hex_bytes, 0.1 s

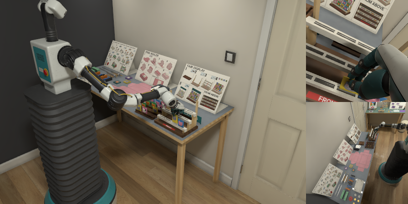R 146 877 1481, -9 97 23, 75 -8 65, 0, tips 15 39 124, 24 51 126, 7 51 125, -10 42 56, -22 41 51. Base. Camera 1798, 0 47 88, 100 0 0

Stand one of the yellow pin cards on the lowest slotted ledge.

7FC8048177F18217FBFFF800800800800800800800800800800800800800800800800800800
